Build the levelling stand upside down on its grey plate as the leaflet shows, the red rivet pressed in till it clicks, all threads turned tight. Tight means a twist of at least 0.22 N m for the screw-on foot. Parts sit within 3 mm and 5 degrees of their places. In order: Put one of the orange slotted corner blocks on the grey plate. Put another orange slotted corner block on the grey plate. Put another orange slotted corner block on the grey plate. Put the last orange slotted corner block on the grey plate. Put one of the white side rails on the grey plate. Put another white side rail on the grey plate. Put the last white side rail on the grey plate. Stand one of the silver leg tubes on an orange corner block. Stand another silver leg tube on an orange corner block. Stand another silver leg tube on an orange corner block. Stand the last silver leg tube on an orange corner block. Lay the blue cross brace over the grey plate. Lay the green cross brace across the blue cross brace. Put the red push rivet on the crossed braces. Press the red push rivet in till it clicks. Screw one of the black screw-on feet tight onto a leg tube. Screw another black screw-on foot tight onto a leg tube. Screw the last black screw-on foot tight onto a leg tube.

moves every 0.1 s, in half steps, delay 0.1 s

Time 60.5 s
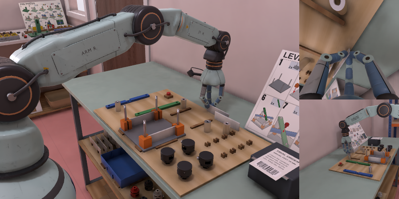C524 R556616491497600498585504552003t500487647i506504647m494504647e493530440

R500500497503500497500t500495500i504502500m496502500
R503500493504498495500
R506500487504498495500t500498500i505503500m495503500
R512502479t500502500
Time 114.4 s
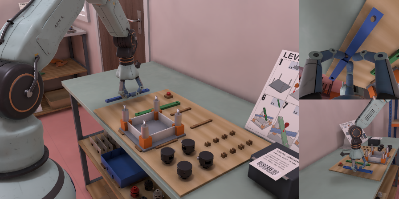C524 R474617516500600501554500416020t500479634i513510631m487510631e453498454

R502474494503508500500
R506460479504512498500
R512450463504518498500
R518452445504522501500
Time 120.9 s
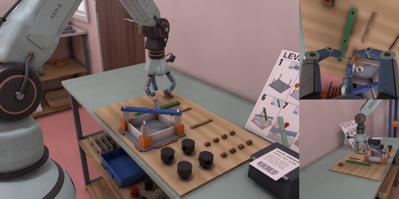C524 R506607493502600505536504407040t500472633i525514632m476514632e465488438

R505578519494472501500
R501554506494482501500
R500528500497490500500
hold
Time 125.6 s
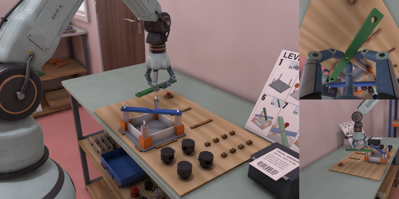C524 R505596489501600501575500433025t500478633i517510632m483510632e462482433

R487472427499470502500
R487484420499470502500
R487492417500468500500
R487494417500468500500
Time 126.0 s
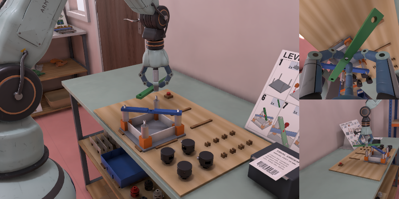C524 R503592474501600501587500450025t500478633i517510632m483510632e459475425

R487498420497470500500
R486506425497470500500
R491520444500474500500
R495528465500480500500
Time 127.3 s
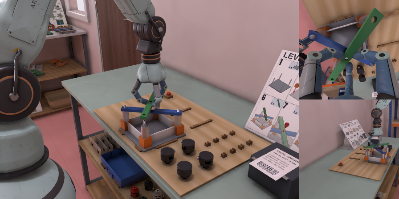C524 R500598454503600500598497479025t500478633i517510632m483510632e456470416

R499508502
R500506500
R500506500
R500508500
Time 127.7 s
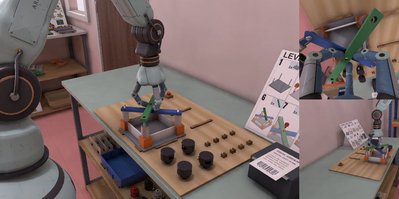C524 R500600454504600500598496478025t500478633i517510632m483510632e457471417

R500508500
R500506500
hold
hold
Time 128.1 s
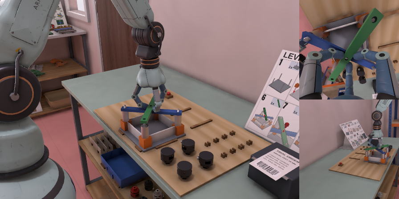C524 R500601454504600500598496479025t500478633i517510632m483510632e457471417

hold
R500500500501500498500
R498502499
R498500499501498498500
R500500500
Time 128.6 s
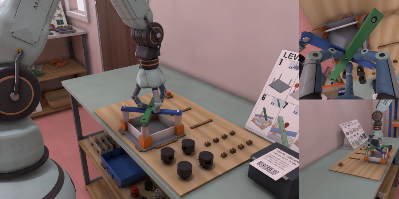C524 R500601454505600501598496479025t500478633i517510632m483510632e457471417

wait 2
R500498500i500497500m500498500
Rt500501499i500499500m500499500
Rt500499500i501501500m499501500
R500496500t500497500i503502500m497502500
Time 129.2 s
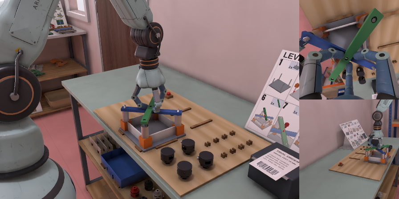C524 R500601454505600501598495479026t500477633i517510632m483510632e457471417

R500488500500500503500t500495500i505503500m495503500
R501478498499500504500t500495500i507503500m493503500
R503478500501500506500
R500482500501500506500
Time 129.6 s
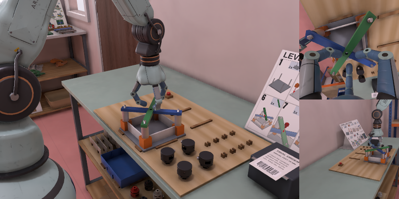C524 R500597454502600501598498479038t500472633i523513632m477513632e456470415

hold
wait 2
Rm500500501
Rt500494505i505503506m494503506
Rt500480513i520511514m480512514
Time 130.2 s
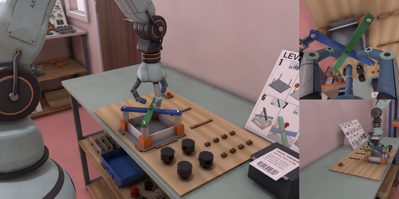C524 R500596454501600501598499479041t500471633i525514632m475514633e456470415

Rt500461515i532518515m469518515
Rt500459509i537521509m463521509
Rt500467501m474515502
Rt500481498i518511498m482511498
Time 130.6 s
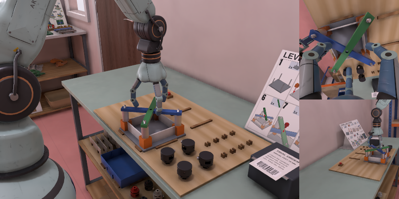C524 R500596454501600501598499479108t500437649i553530648m447530649e456470415

hold
hold
hold
R502484504t500506500i495497500m505497500
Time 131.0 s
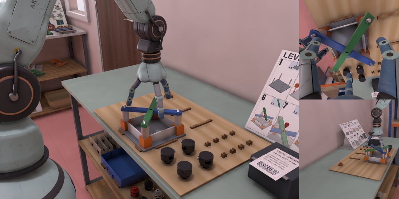C524 R500596454501600501598499479142t500418647i571541647m429541647e456470415

R504472511t500513500i490494500m510494500
R506480528i490494500m510494500
R511494547t500510499i491495499m509494499
R514506555t500506500i490494500m509494500
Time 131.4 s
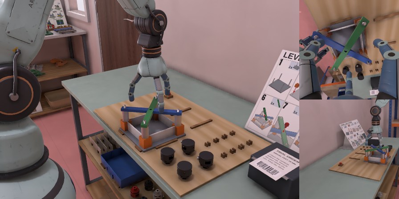C524 R501592458501600501598499479125t500430647i561535647m439535647e455470416

R514510555t500505500i490494500m510494500
R514510555500500500500t500505500i489494500m511494500
R513510554t500506500i490494500m510494500
R514510555t500507500i490494500m510494500
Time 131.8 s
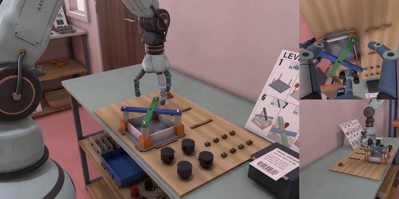C524 R504594470501600500598499479102t500437647i549528647m450528647e459475424

R514510555t500508500i490494500m510494500
R513510554t500509500i490494500m510494500
R513510554t500509500i490494500m511494500
R513510554t500509500i490494500m511494500
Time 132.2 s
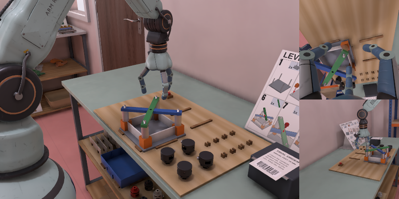C524 R507596483500600500598500479078t500447647i538522647m462522647e463482431

R514510555t500509500i489494500m511494500
R514510555t500512500i490495500m509495500
R513510554t500512500i495497500m505497500
R513510554t500512500i497498500m503498500
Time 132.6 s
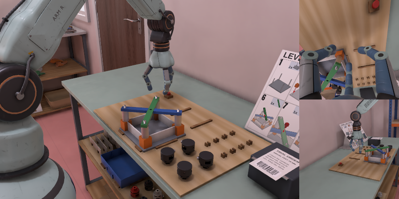C524 R510598495500600500598500479052t500459647i526515647m473515647e466489438

R514512555t500506500
R514512555t500503499i494496498m506496498
R513510554t500505500i499500500m501500500
R513510554t500504499i496498499m504498499
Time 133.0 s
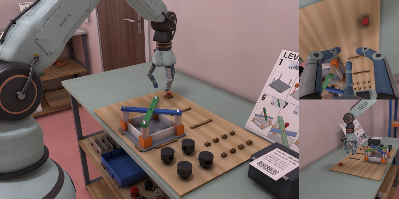C524 R512601507500600500598500479041t500467646i523513646m477513646e468499445

R513512554t500504500i502501501m498502501
R514514553
R514518553
R512526548
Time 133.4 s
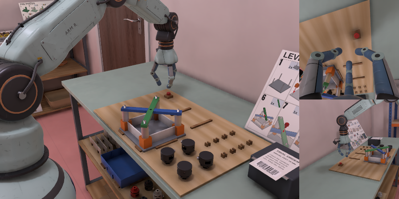C524 R515603519500600500598500479039t500472646i523513647m477514647e471512452

R510534542
R507540529
R505538517
R502524507
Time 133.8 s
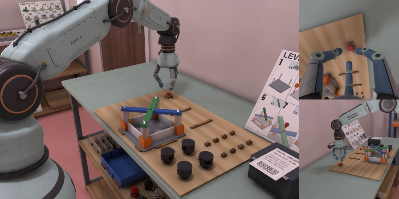C524 R517611527500600500598500479040t500472646i524514647m476514647e472524457

hold
hold
hold
R500508500t500504500i495498500m505497500
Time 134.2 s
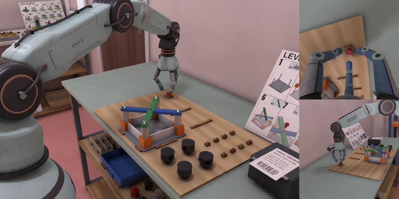C524 R517613527501600500598499479040t500472646i524514647m476514647e472525457

R500516500
R502518501t500504500i495497500
R502516501t500504500i495497500m505497500
R500514500t500504500i495497500m505497500
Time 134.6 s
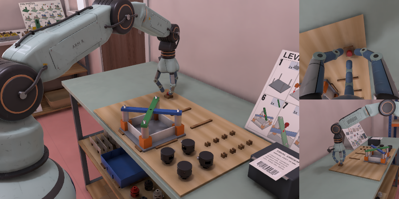C524 R517615527501600500598499479031t500476646i520512647m480512647e472526458

R498510499t500504500i495497500m505497500
Rt500504501i495497500m505497500
R500502500t500504501i495497500m505497500
Rt500505500i495497500m505497500
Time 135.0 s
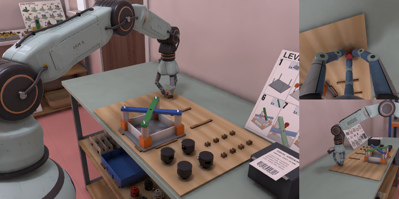C524 R517617527501600500598499479019t500481647i514508647m486508647e473527458

Rt500506499i499499499m501499499
Rt500506499
Rt500502499i495497498m505497498
R500498500t500504498i490494496m510494496
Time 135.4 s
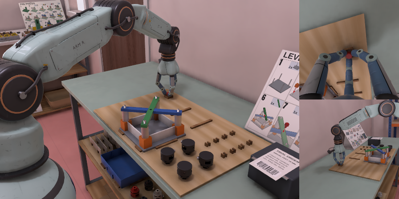C524 R517618527501600500598499479015t500485647i513508647m486508647e473528458

R501494498t500506496i488493494m512493494
R500482500i489494494m511494494
R498466496
R493450474i490495495
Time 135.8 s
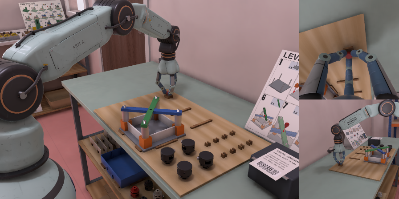C524 R517615527501600500598499479013t500485646i512506647m488507647e472525457

R486440447
R479448424
R473460409
R473468403
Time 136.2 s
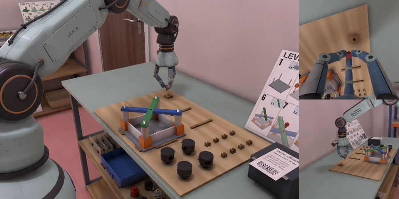C524 R514604514501600501598499479013t500485646i512506647m488507647e469502447

R474468402
R472468401
R472468401
R473470403
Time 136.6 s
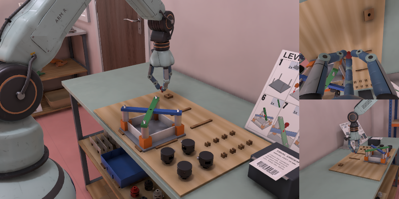C524 R509598495501600501598499479013t500485646i512506647m488507647e465487437

R473470403
R473470403
R474472405
R474480405
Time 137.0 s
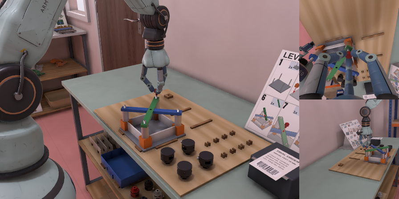C524 R503591474501600501598499479013t500485646i512506647m488507647e458474423

R476494409
R485516436
R492532468
R498526490
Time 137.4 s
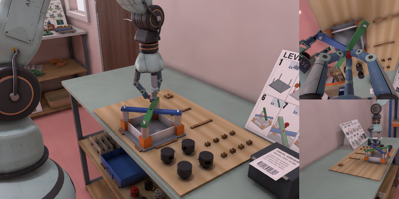C524 R498591454501600501598499479013t500485646i512506647m488507647e453468413

hold
hold
Ri489496495m511496495
R500500500
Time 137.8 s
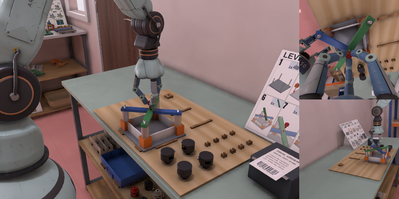C524 R498594454501600500598499479013t500485646i512506647m488507647e453468414

R501502498500500503500
R504502498
R504504498502500501500
R501508498
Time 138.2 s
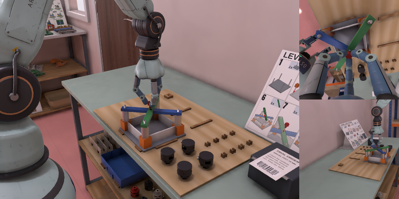C524 R498594454499600501598501479013t500485646i512507647m488507647e454468414

R500510500
R500510500
R500512500
R500512500
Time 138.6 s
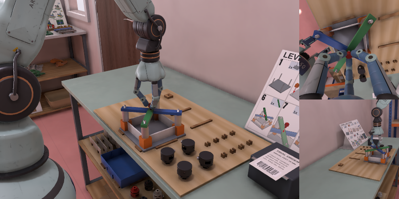C524 R498596454499600501598501479013t500485646i512507647m488507647e455469415

R500508500
hold
hold
hold
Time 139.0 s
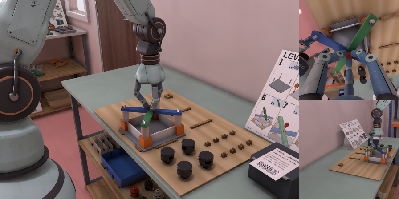C524 R498598454499600501598501479013t500485646i512507647m488507647e456470415

Rt500503499i494498498m506498498
R500498500t500501500i499500500m501500500
R499492502t500498500i502501500m498501500
R499486502t500496500i503502500m496502500
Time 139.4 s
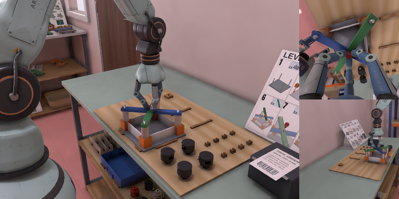C524 R498597454499600501598501479015t500484647i513508648m486508648e455469415

R506484499t500492500i507504499m493504499
R513488497i507504499
R522494495t500497500i504503499m496502499
R528500494i502501500m499501500
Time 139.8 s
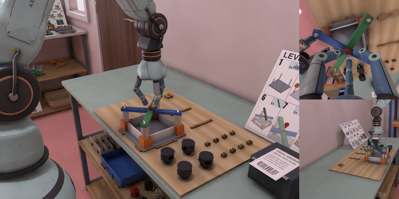C524 R501594453499600501598501479029t500477647i519511647m480511647e455469414

R518504497
R506508499
R500510500i499500500
R500510500
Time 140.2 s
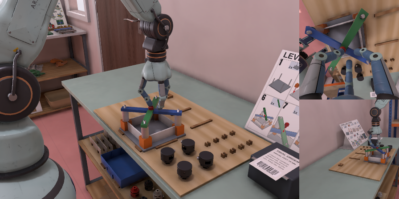C524 R503595453499600501598501479029t500478646i520511647m481512647e457470415

R500512500m500499500
R500516500
hold
Rt500498502
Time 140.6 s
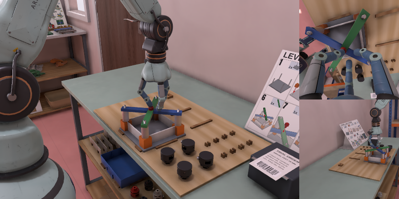C524 R503596453498600502598502479027t500480645i519511647m480511647e458470415

Rt500498503
hold
R503514500t500497503
R503516500
R503520500t500496503
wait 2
R503504500t500482503i510505500m490506500
R505484497t500474502i514507500m487508500
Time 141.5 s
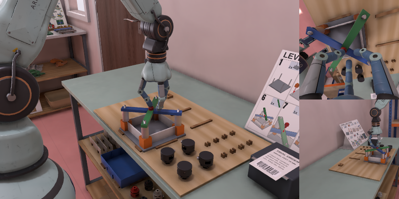C524 R503596453498600502598503479027t500480646i519511647m480511647e458470415

R513458484500490497500t500473501
R524442468500478497500t500492499
R538476446500474497500t500504499
R551522431498472499500t500508499
